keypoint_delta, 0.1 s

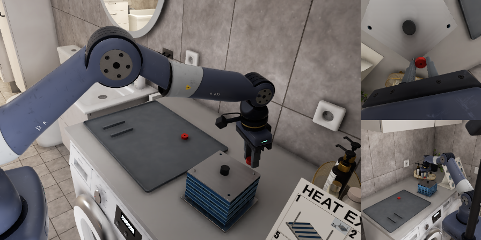R 230 473 592, 16 99 5, -27 0 96, 29. Base. Camera 618, 3 51 86, 100 -5 0

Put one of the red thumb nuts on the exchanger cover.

R509502480491500529506500474 B500500500
